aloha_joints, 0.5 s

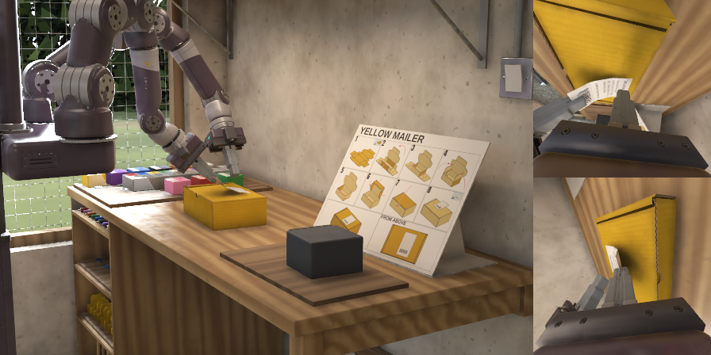R joints -42 20 52 100 54 -40 -100, 438 -7 971, 71 -6 -70, -70 5 -71, 0. L joints -6 55 3 89 52 43 -130, 519 21 973, -1 -54 -84, 100 -6 3, 0. Torso joints 800. Base. Camera -375 -1799 1316, 47 86 -17, 88 -48 0
[-0.104, 0.961, 0.049, 1.550, 0.907, 0.750, -2.270, 0.00, -0.728, 0.347, 0.902, 1.739, 0.935, -0.697, -1.748, 0.00, 0.800, 0.000, 0.000, 0.000]

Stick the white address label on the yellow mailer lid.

[-0.170, 1.023, 0.079, 1.497, 1.033, 0.726, -2.331, 0.01, -0.742, 0.389, 0.933, 1.706, 0.910, -0.721, -1.699, 0.00, 0.800, 0.000, 0.000, 0.000]
